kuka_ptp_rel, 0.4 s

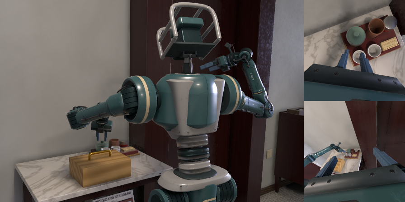R joints 11 68 64 135 -70 91 23, 293 -322 537, 82 46 -35, 45 -89 -10, 110. L joints 66 30 -72 76 -123 66 16, 626 151 123, 42 -13 -90, -46 -88 -8, 33. Torso joints 452. Base. Camera -924 697 582, 86 -48 -14, -49 -87 2

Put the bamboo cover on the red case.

L: PTP_REL {A1 -0.20, A2 11.71, A3 -1.55, A4 18.33, A5 2.90, A6 4.06, A7 -10.14}
